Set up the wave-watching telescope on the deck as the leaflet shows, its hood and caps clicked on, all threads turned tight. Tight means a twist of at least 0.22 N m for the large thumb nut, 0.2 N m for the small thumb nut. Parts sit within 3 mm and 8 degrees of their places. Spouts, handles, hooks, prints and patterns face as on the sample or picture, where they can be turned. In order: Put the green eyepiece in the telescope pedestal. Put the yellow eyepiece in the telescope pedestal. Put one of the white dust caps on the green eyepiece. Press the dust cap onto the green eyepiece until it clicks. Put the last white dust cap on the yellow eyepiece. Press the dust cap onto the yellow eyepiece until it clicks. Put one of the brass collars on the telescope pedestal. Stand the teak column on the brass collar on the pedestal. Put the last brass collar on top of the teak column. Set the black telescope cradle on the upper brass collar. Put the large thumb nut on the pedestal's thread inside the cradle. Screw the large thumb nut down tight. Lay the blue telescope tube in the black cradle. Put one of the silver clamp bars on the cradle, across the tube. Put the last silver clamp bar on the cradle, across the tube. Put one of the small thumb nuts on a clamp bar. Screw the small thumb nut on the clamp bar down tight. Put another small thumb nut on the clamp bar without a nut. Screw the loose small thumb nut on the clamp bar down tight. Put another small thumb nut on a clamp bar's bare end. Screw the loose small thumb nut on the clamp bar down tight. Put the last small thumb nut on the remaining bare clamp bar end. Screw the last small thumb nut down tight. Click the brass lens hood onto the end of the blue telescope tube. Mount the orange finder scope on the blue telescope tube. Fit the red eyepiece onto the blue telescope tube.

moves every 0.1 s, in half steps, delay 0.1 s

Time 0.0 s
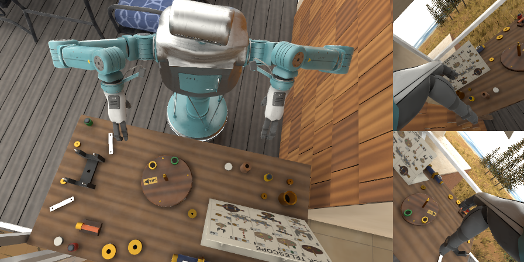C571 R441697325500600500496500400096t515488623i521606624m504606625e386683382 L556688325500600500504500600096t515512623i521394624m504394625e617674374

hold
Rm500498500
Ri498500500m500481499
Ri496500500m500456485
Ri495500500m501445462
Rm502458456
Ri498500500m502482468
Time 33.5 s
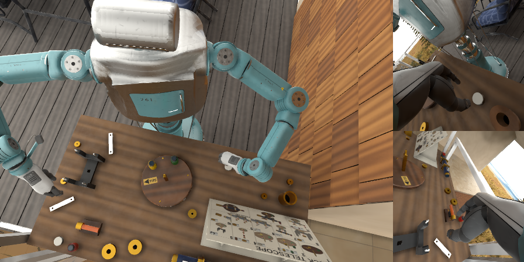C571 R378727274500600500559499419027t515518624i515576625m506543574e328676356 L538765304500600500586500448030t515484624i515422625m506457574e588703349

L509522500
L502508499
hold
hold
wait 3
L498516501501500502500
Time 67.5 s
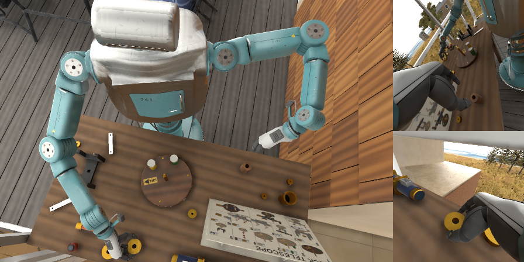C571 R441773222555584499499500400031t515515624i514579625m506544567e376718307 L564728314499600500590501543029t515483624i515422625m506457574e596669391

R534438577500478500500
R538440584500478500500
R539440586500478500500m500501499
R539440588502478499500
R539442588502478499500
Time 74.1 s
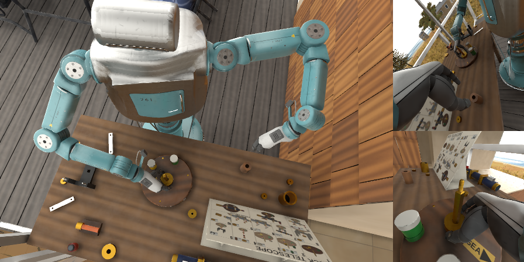C571 R469774288546583530554500416036t516512625i514581625m506546562e366725319 L565728314499600500590501543029t515483624i515422625m506457574e596669391

R500494500t500492500i501508500m500498506
R500488500t500494500i501506500m500498507
R500480500m500499507
R500476500m500500506
R500478500t499500500
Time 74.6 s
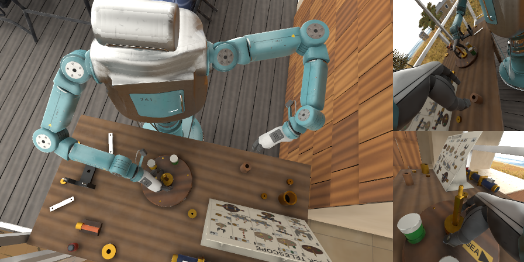C571 R469772288546584530554500416046t516505625i515588625m506543569e365724319 L565728314499600500590501543029t515483624i515422625m506457574e596669391

R500486500
Rm500500501
R500500500
Rm500500501
hold
R492494493499500503500 L498504496505500502500t500504500i500496500
R479484477494500507500 L498514490514500507500
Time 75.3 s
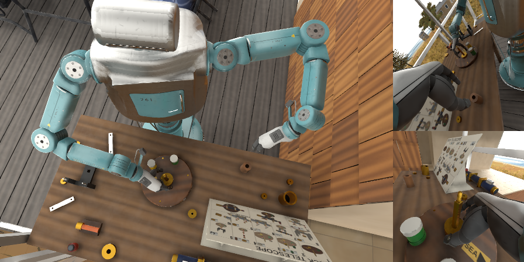C571 R469769288546583530554500416046t515505625i515589625m506543574e365723318 L565728314499600500590501543029t515483624i515422625m506457574e596669391

R460472459492500510500 L495532480523498512500
R442462445492498512500 L492554467531498515500
R430454442493498514500 L486574460536498517500
R424450442493498514500 L483586457537498519500
R422448448492498512500 L486588458536498517500
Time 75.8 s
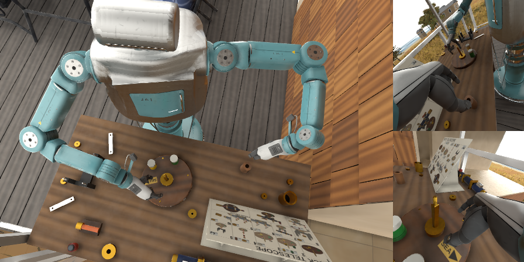C571 R458761277539589525555499416046t515505625i515589625m506543574e359714315 L562738309488597521590501545034t515487624i515419625m506457574e598682376

R420446453492498512500 L487588462536498517500
R417446461492500512500e459444512 L490576472531498515500
R415446466492500512500 L494558483520500511500
R412448474492498512500 L499534494511500504500
R409448482492498512500 L499514498
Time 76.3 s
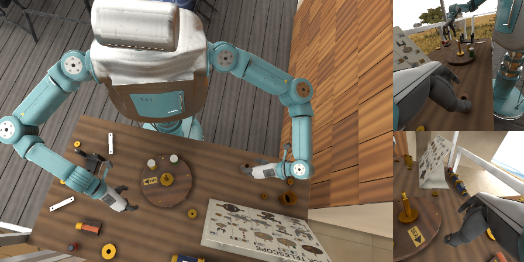C571 R436748265528594518556500417046t515505625i515589625m506543574e349700317 L559757302474585547589502546034t515487624i515419625m506457574e591701356

R406450490492498512500
R404452497492498512500 L500500500
R403456504491498513500
R403460513491498513500
R402464522492498512500
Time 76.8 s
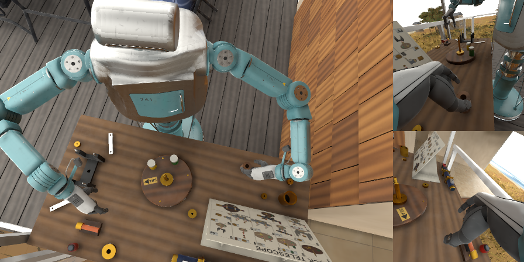C571 R411735263518598511557499418046t515505625i515589625m506543574e338690328 L559759302474584548589501546034t515487624i515419625m506457574e590702355

R401470529492500512500
R403476537492500512500
R406482544492498512500
R421488540492498512500
R444494532492498512500
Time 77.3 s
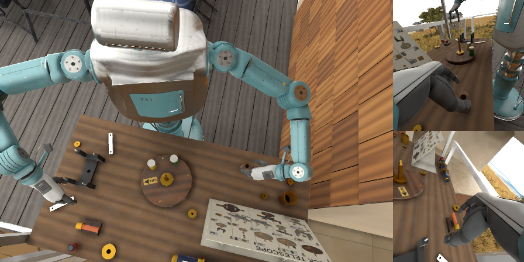C571 R386728271507600504558499419046t515505625i515589625m506543574e329680348 L559759302474584548589501546034t515487624i515419625m506457574e590702355

R467498519495498509500
R486500508498500505500
hold
hold
hold
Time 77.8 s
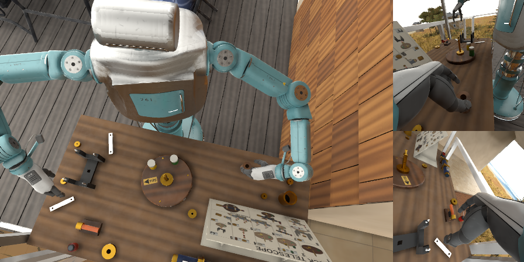C571 R377727275500600499559499419046t515505625i515589625m506543574e328675357 L559759302474584548589501546034t515487624i515419625m506457574e590702355

R500500500 L500514500
L500530500
L501542502
L501542502t500496500i499503500
L501538502499498498500t500490500i499508500
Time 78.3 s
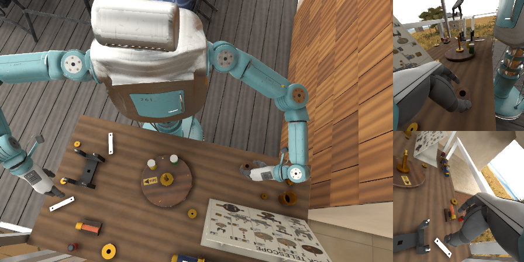C571 R377727275500600500559499419046t515505625i515589625m506543574e328675357 L559765302474584548589501546034t515487624i515419625m506457574e589705354

L500530500t500487500i500512500
L500518500t500499500i500503500
Lt501496499i501505499m500500499
Lt501492498i501509498m501500497
Lt501486497i501514497
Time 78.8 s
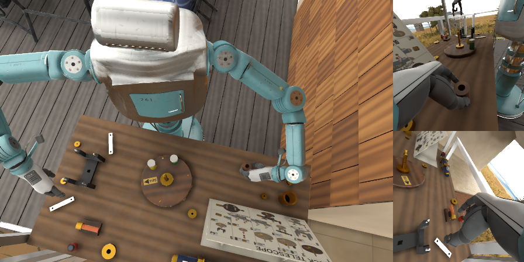C571 R377727275500600500559499419046t515505625i515589625m506543574e328675357 L559771302474584548588500547021t515478624i515427625m506457573e588707353

Lm500500497
Lm500500497
Li502512498m500500497
L500488500m500500497
L500468500m500500497e511478504
L490456498
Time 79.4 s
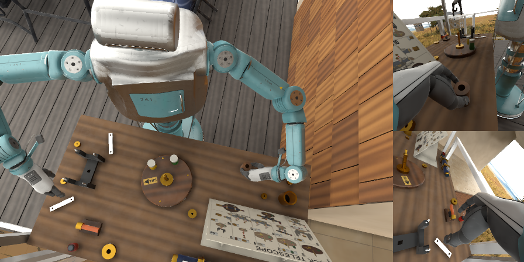C571 R377727275500600500559499419046t515505625i515589625m506543574e328675357 L559770302474584548588500547019t515477624i515428625m506457568e588707353

L474456496m500500497
L448458492500498500500
L424454488
L406448485501496502500m500499498
L400446483
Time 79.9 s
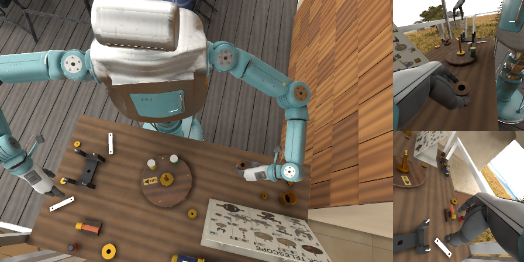C571 R378727275500600500559499419046t515505625i515589625m506543574e328675357 L549759300474584547588500548019t515477624i515429625m506457564e590702355

L400446483
L399450484500498500500
L399450484500496500500e485496463
L399452484501496502500
L399452484
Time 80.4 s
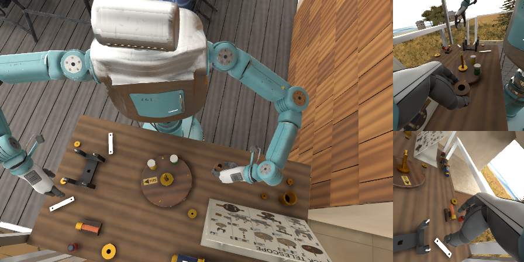C571 R378727275500600500559500419046t515505625i515589625m506543574e328675357 L526747297474584547587500549020t515477624i515429625m506456563e587702348

L396454483501498502500
L396456483500496500500
L396458483
L394462484498496501500e451494439
L391468483e444492440
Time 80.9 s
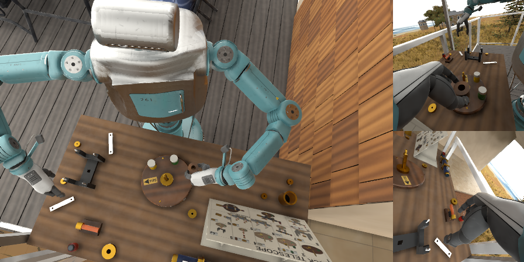C571 R377727275500600500559500419046t515505625i515589625m506543574e328675357 L497734292472584547586499552020t515477624i515429625m506456563e578703333

L397478485e441494443
L406492485501496502500
L430508490
L464522494
L488522499
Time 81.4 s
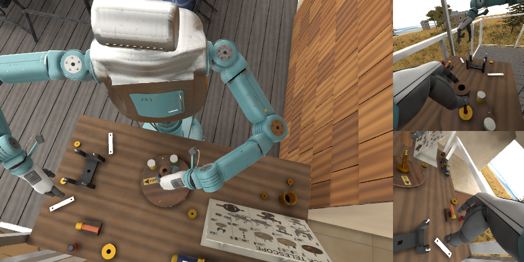C571 R377727275500600500559500419046t515505625i515589625m506543574e328675357 L472730288471584546584500554020t515477624i515429625m506456563e564702320

L500514500
hold
hold
hold
hold
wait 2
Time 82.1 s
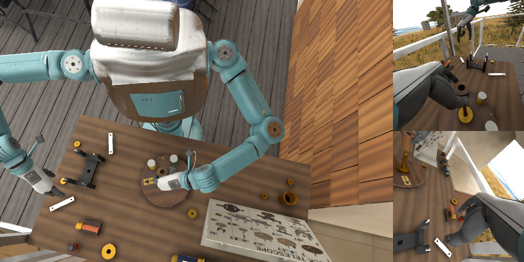C571 R377727275500600500559499419046t515505625i515589625m506543574e328675357 L470733288470584546584500554020t515477624i515429625m506456563e563704320

L500502500
L500506500
L500510500
L499512498
L499512498
L500510500
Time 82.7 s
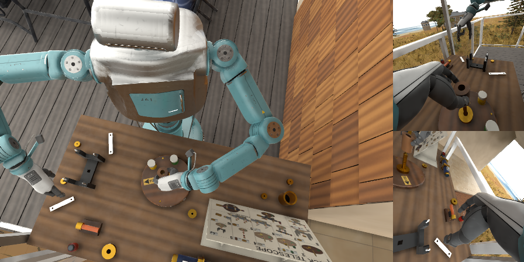C571 R377727275500600500559499419046t515505625i515589625m506543574e328675357 L470735287470584546584500554020t515477624i515429625m506456563e563705320

L499510503
L501512502
L500512500
L500512500
L500512500
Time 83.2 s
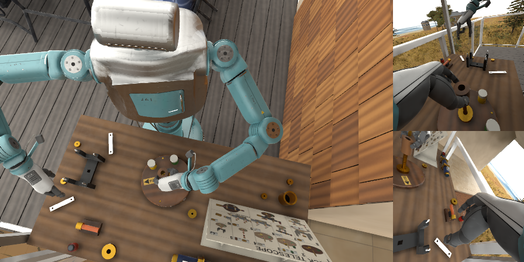C571 R377727275500600500559499419046t515505625i515589625m506543574e328675357 L470738288470584546584500554020t515477624i515429625m506456563e562706321

L500512500
L500510500
L500510500
L500512500
L500512500
